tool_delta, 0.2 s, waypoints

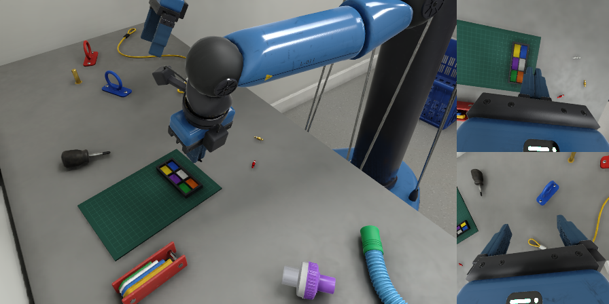R -203 361 776, -48 85 -24, -36 6 93, 94. L -86 429 464, -25 92 29, 76 0 65, 5. Camera 1291, -4 68 73, 100 6 0

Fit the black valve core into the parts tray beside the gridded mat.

R500500500 L500501500500500500495
